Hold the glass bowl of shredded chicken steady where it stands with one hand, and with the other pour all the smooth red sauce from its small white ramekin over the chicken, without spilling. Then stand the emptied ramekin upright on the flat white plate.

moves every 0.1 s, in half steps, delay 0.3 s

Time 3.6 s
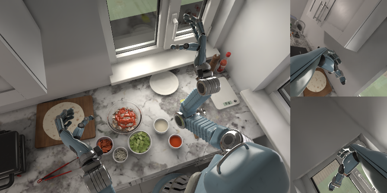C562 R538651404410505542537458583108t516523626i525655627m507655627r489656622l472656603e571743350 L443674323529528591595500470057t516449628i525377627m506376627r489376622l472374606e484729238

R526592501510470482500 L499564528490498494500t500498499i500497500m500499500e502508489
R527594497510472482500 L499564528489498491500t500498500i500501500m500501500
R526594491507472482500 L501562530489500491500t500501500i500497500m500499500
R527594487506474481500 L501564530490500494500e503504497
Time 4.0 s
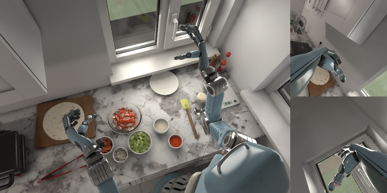C562 R542670404404516521510449585108t516523626i525655627m506655627r489656622l472656603e606753337 L443688329531534589595492470048t516444628i525381627m506379627r489377622l472374606e485731236

R530594481504478480500e651428445 L498564530490498494500e495498490
R530594478501480480500e623424453 L496562529491498492500
R528594477497482479500e560466452 L498562530491500492500
R528592474497482479500e510510448 L498564533491500492500e499496504
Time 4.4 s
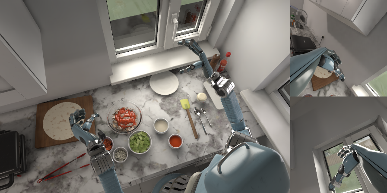C562 R546689402404528505488444582108t516523626i525655627m506655627r489656622l472656603e632748326 L443701335533539586594485471049t516444628i525378627m506378627r489377622l472374606e486733236

R526590464497482479500 L495564533491500492500e492490501
R523588459494484479500 L495562530491500492500
R522586456491486479500 L498560530491500492500e501494514
R524588457490486481500 L500562534492500493500e494486510
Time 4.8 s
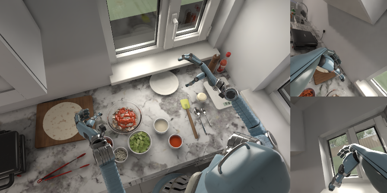C562 R554713394411544490466449578108t516523626i525655627m506655627r489656622l472656603e647742312 L443717344535543583593476473050t516444628i525378627m506378627r489377622l472374606e486732237

R522588453487486481500 L497562531491500495500e497488513
R519586448486488480500 L495562530492500493500e496484517
R519584445484490481500 L498560533492500493500e494480519
R517582443483490483500 L498562533491500492500e493476523
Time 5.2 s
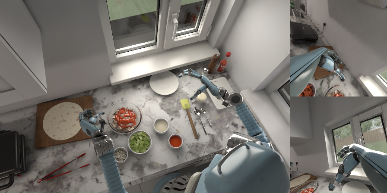C562 R559733384420555477451460577108t516523626i525655627m506655627r489656622l472656603e649742301 L442732351538547580592469474050t516444628i525378627m506378627r489377622l472374606e486730240

R513582442480490483500 L499560531492500493500e496478526
R508580438479490484500 L499558528494500495500
R504572437482492487500 L500554524495500496500
R499564441487494491500 L503548521
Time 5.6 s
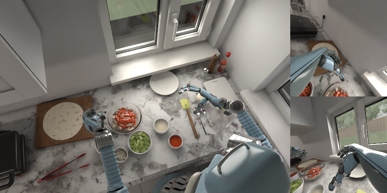C562 R563752371430561464441476577108t516523626i525655627m506655627r489656622l472656603e651739292 L442746358542549576589462476050t516444628i525378627m506378627r489377622l472374606e485725245

R491552447490494494500 L506540518
R487536457e498498477 L505532512
R490522472e503494487 L505522507
R495508488e504494495
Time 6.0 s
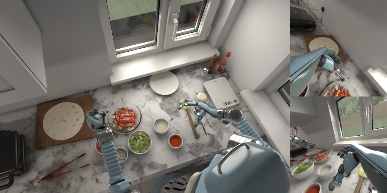C562 R564768357437561453435491576108t516523626i525655627m506655627r489656622l472656603e651739284 L443758363543550575588459476050t516444628i525378627m506378627r489377622l472374606e489725251

hold
hold
hold
R503508484t500502500i500499500r500495500l500497502 L506510502
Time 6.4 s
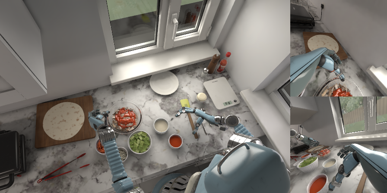C562 R562772352438561452435493575108t516523626i525655627m506655627r489656622l472656603e651738282 L443762365543550575588460476050t516444628i525378627m506378627r489377622l472374606e490726252

R506516466t500505501i500496501m500498500 L512520508
R498524456t500503500i500499500m500499500 L513528509498500499500
R486530456t500505501i500496501m500497500 L512530510
R474536456t500501499i500498499m500496500e496498478 L511534512
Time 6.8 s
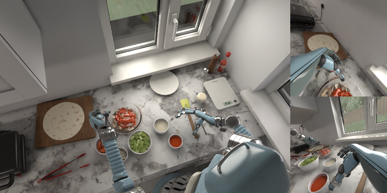C562 R562774348438561452434493575108t516525627i525654628m506655627r489652622l472653605e651737279 L445765366543550575588460476050t516444628i525378627m506378627r489377622l472374606e491727253

R467536458t500503501i500497501m500498501e511488496 L509536511
R466532460t500499499i500501499m500499500e515488507 L512534508
R466530463i500500499m500499500e512492513 L512530505t500496499i500505500m500505500r500505500l500505500
R469526468i500500499e512494516 L510526504500500500500
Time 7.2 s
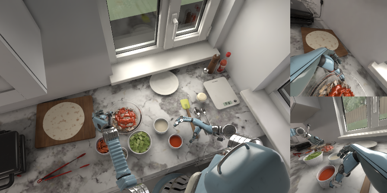C562 R557781339438561452435493575106t516528627i525650628m506651627r489651622l472653605e649737274 L447772368543550575588459476050t516444628i525378627m506378627r489377622l472374606e494727257

R473520474t500502500i500496500m500496500r500497500l500498501e508498515 L509520502t500491499i500505500m500505500r500505500l500505500
R480514480t500504500i500497501m500499500e505498512 L510516501t500495499i500505500m500505500r500505500l500505500
R486510485t500502500i500497500m500498500e505498510 L508512499t500495499i500505500m500505500r500505500l500505500e498500499
R492504491t500504501i500497501m500499500 L504508498t500499500i500502500m500501500r500504500
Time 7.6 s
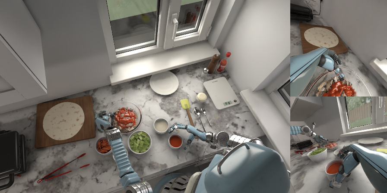C562 R550787332438561452434493575105t516528626i525650627m506650627r489650622l472652605e651736277 L450778369543550575588459476040t516439627i525383627m506383627r489381622l472379606e497728259

Rt500499500i500499500 Lt500494500i500504500m500502500
R500500500t500499500i500501500 Lt499500500i500501500
Rt500499501i500495499m500494500r500494500l500494500 Lt500497501i500505500m500505500r500505500l500505500
Rt500507503i500489500m500488500r500488500l500488500 Lt500495500i500505500m500505500
